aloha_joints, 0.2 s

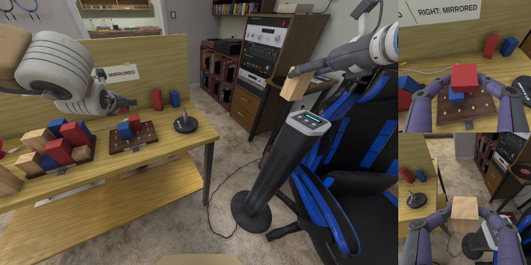R joints 140 54 -94 117 -73 -5 -125, 506 -280 294, 81 18 -56, 21 -98 0, 37, tips 0 -27 146, 0 27 146. L joints 135 24 -123 114 -74 -28 -76, 556 278 167, 80 24 -55, 29 -96 0, 37, tips 0 27 146, 0 -27 146. Torso joints 366. Base. Head 0 41. Camera 121 -1 423, 75 0 -66, 0 -100 0
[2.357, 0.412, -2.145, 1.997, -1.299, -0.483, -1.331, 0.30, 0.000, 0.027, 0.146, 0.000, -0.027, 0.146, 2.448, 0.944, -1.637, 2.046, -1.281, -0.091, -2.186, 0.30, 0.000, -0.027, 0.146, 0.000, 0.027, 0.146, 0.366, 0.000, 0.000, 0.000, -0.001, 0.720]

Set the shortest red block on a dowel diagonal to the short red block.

[2.267, 0.199, -2.211, 1.830, -1.293, -0.467, -1.192, 0.18, 0.000, 0.018, 0.143, 0.000, -0.014, 0.143, 2.449, 0.945, -1.636, 2.047, -1.281, -0.089, -2.186, 0.18, 0.000, -0.019, 0.144, 0.000, 0.014, 0.143, 0.367, 0.000, 0.000, 0.000, -0.001, 0.720]
